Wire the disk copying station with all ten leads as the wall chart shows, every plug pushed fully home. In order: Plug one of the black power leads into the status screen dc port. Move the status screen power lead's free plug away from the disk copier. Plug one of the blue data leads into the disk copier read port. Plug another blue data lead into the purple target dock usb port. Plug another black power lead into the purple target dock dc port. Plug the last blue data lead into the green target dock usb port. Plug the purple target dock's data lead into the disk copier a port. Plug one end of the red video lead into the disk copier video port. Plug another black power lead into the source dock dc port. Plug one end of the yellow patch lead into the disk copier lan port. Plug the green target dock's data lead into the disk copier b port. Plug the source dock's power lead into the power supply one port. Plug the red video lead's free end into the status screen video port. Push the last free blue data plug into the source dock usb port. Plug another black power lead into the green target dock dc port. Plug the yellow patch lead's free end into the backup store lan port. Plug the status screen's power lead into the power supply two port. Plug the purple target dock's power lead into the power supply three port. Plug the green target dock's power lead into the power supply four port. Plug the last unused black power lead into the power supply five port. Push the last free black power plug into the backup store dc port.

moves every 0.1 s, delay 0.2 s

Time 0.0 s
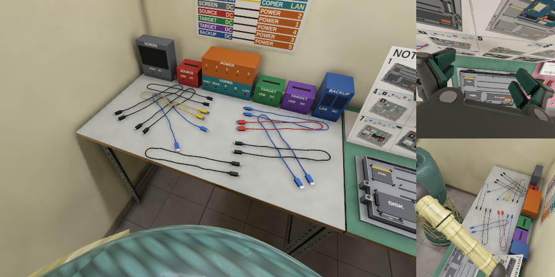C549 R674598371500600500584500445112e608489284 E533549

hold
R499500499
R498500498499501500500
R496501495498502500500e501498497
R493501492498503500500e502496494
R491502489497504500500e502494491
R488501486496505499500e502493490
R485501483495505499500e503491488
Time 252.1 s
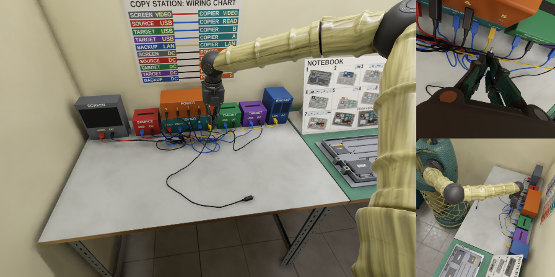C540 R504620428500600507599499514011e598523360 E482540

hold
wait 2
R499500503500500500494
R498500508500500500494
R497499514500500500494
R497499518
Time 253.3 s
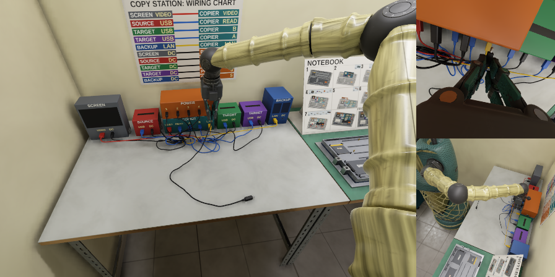C540 R502620437499600507599500514010e594525363 E482540

R499500505
hold
R498500504
hold
hold
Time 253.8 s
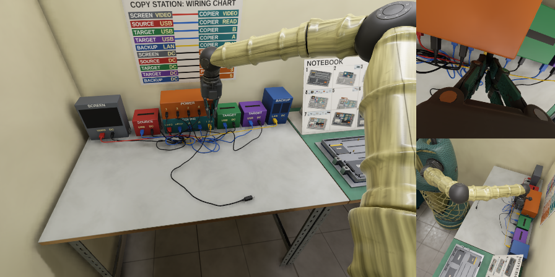C540 R502620440499600506599500514010e592526364 E482540

R498500505
R498500506
R498500508502499500500
R498500510
R498500509
R498500508
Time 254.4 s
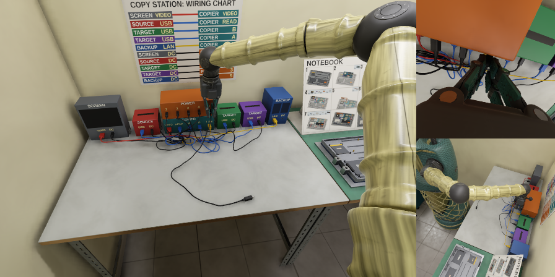C540 R502620441500600506599499513010e591526365 E482540

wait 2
R498500506
R498500504
R498499502501500500500
R499499500500500500513
hold
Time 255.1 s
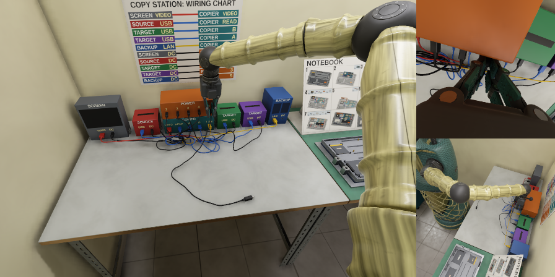C540 R502620441500600507599499514010e591526365 E482540

hold
R500500499
R501499498
R501495496
R501491493
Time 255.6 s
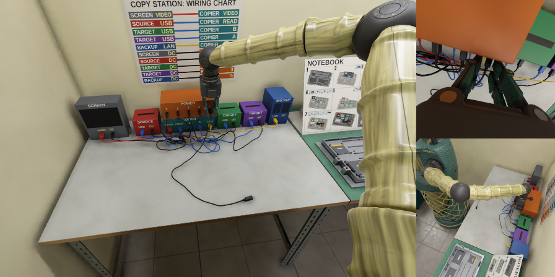C540 R502620441500600506599499514024e591525364 E482540

R502488484500502500500e510494493
R504487475500504500528e515491489
R507491468500508500500e518489487
R509496465500511500500e518488486
R510501462500515500500e518488485
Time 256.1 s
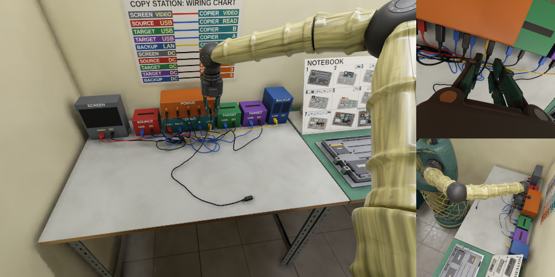C540 R503615434500600507599499511025e595522361 E482540

R512504459500519500500e519488484
R514505453500524500500e520487482
R516506446500527500500e521486479
R518507440500529500500e522485477
R519508436500531500500e521485477
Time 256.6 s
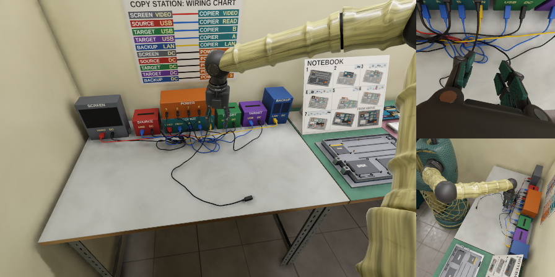C540 R509616413502600508598500480052e606515352 E482540

R520508436500532500500e519486477
R519508436500532499500e517487477
R518507439500531499500e515489479
R517507443500528499500e513490481
R515506450499525499500e510491484
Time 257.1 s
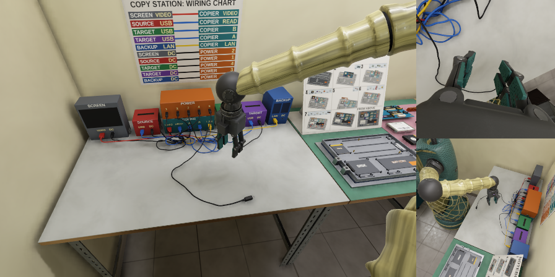C540 R520620380506600507572501430052e617508339 E482540

R513506458499521499500e508492487
R510504467499517499500e506494490
R508503474499513499500e504496493
R505502482499509500500
R503501490500505500500
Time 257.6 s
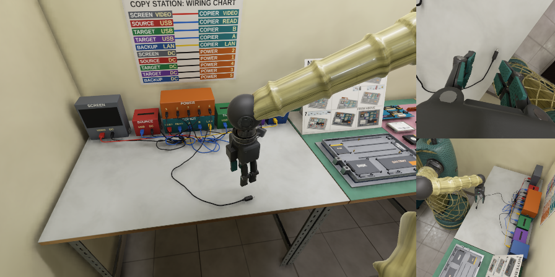C540 R527623355509599504536501407052e623503331 E482540

hold
R500500499
hold
hold
R499500500500501500500
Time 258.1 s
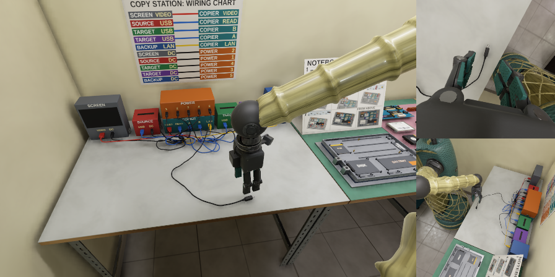C540 R529624350510599503527500404052e624502329 E482540

R499501500500501500474
R499505499
R499512499500499500500
R497524499500498500500e489507517
R496533499500497500500e484511523
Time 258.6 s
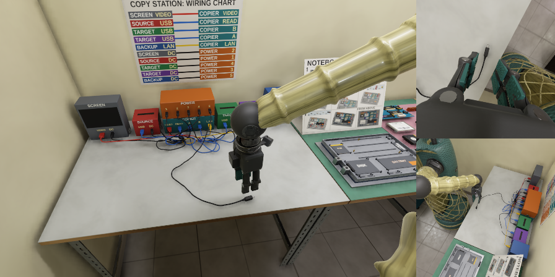C540 R529626350510599503527500404028e623502330 E482540

R497536499e482512524
R498534499500498500500e483512523
R499527499e487512518
R499520499e491510513
R499513499e495507508
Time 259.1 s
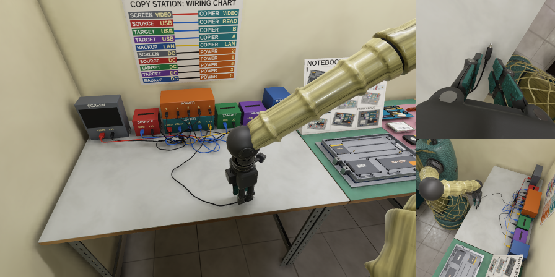C540 R528643349510599503531500405026e615508341 E482540

R500508500
R499503500
hold
hold
R499501500500500500490
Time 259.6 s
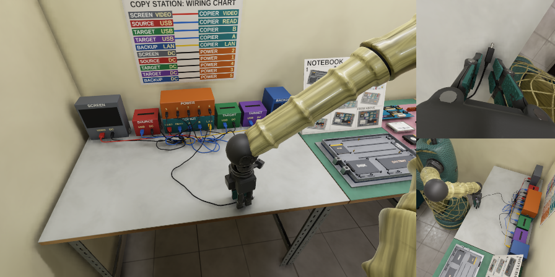C540 R527648349510599503531500405026e612511345 E482540

R499501500500500500490
R499501500500500500490
R500501500500500500493
hold
hold
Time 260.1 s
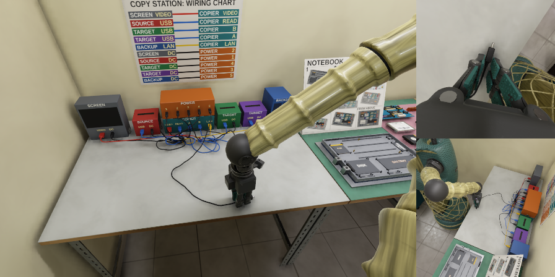C540 R527648349510599503531500405013e612511345 E482540

R500497500
R500491500
R501480501
R502469502500499500500e516488480
R505467507500496500500e522491477
